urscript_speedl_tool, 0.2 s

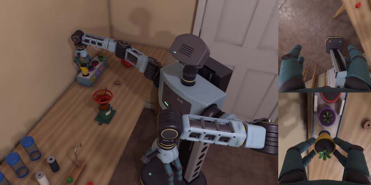R -386 890 1273, 0 100 0, 98 0 -20, 42, tips 18 -29 131, 19 29 131, -19 29 131, -19 -29 131. L 86 695 392, 0 100 0, -56 0 83, 112, tips 19 66 131, 19 -66 131, -19 -66 131, -19 66 131. Base. Camera 1890, 0 67 74, 100 -1 0

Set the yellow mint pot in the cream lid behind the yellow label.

speedl(in_tool([-0.003, -0.001, 0.084, 0.00, 0.00, 0.00]), a=5) # right
rq_move(194) # right
set_thumb([0.000, 0.000, 0.000]) # right
set_index([0.000, 0.000, 0.000]) # right
set_middle([0.000, 0.000, 0.000]) # right
set_ring([0.000, 0.000, 0.000]) # right
speedl(in_tool([0.000, 0.000, 0.000, 0.00, 0.00, 0.00]), a=5) # left
rq_move(0) # left
set_thumb([0.000, 0.000, 0.000]) # left
set_index([0.000, 0.000, 0.000]) # left
set_middle([0.000, 0.000, 0.000]) # left
set_ring([0.000, 0.000, 0.000]) # left
set_base([0.000, 0.000, 0.00])
